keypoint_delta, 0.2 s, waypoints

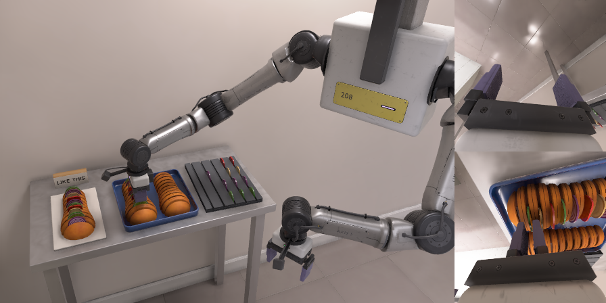R -265 827 1055, 0 100 0, -39 0 92, 13. L 196 811 755, 0 100 0, -79 0 62, 94. Camera 917, 2 52 85, 100 -4 0

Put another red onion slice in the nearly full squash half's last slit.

R512495513497500495502500506 L500500500
